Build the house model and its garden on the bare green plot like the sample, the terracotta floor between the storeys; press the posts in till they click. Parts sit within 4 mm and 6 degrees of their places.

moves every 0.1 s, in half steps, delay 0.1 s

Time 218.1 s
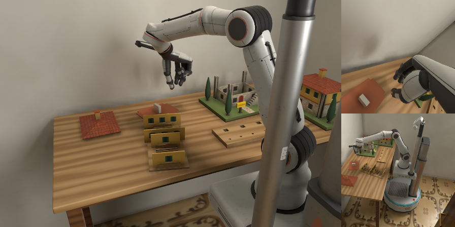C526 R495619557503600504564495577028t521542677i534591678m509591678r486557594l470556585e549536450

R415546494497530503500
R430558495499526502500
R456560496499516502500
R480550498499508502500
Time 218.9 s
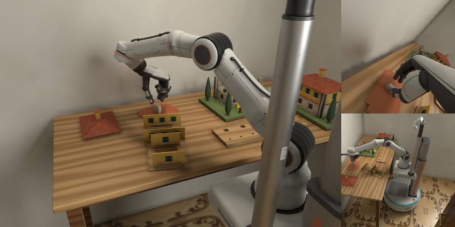C526 R475637556503600503581496559028t521542677i534591678m509591678r486557594l470556585e527556463

R503500500
hold
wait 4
R504498498
hold
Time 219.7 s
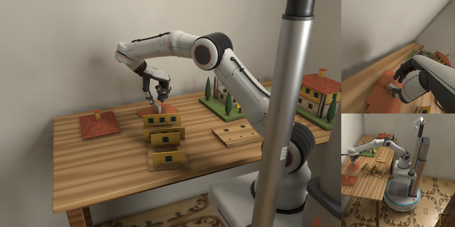C526 R475638556503600503581496559028t521542677i534591678m509591678r486557594l470556585e527556463

hold
hold
R505510497
R507522495
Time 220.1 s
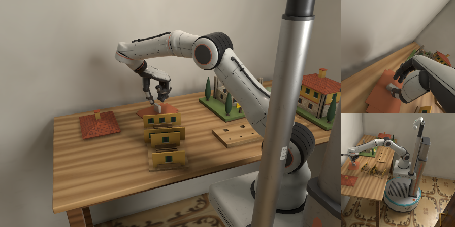C526 R475638556503600503581496559028t521542677i534591678m509591678r486557594l470556585e527556463

R505528497500502500500
R504526498
R503522497
R501514498
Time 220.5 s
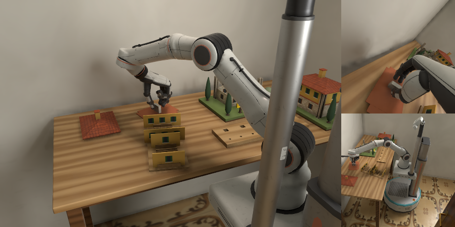C526 R476644555503600503581496558028t521542677i534591678m509591678r486557594l470556585e526557464

R501506498
R503500500
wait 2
Rt500504500i500498500m500497500
Rt500506500i500496500m500495500
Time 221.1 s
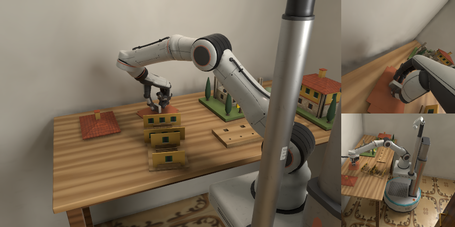C526 R476646555503600503581496558028t521542677i534591678m509591678r486557594l470556585e526557464

Rt500506500i500496500m500495500
Rt500506500i500495500m500495500
Rt500506500i500495500m500495500
Rt500506500i499495500m500495500
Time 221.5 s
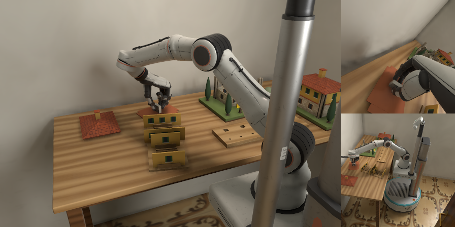C526 R476646555503600503581496558017t521548677i534587678m509586678r486557594l470556585e526557464

Rt500503499i499495500m500494499
Rt500503499i499500500m500498499
Rt501510497i499497499m500496498r499500498l500500498
Rt502517495i499495498m500495497r500500496l500500496
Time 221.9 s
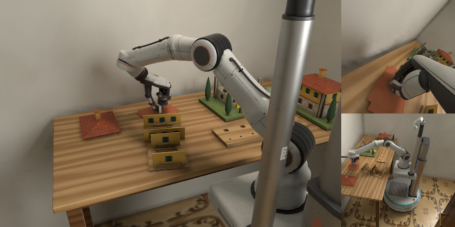C526 R476646555503600503581496558011t521550677i533582678m509582678r486557594l470556585e526557464

R501496498t502520493i499492497m499492496r500500496l501500496
R503482500r500500496l501501496
R503464500t501518494i499491497m499491496r500500496l501501496
R506436500r500500496
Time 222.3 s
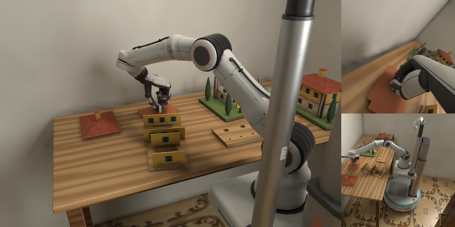C526 R476645555503600503581496558009t522553676i533583678m509583678r486557589l470556580e526557464

R513414501r500501496l500501497
R530402505r500501496l500501497
R550406509500504500500
R570420514499506502500r499501496l500501497
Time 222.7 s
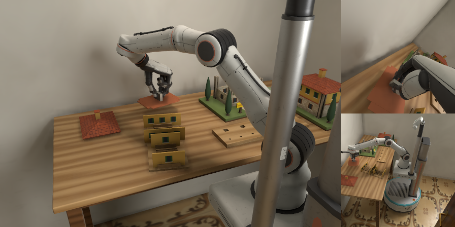C526 R479628556503600503581496558008t521553677i534583678m509582678r486557584l470558576e530552462

R586432520500506500500
R598446522500506500500
R603456521500506500500r500502499l500501499
R606466521500506500500
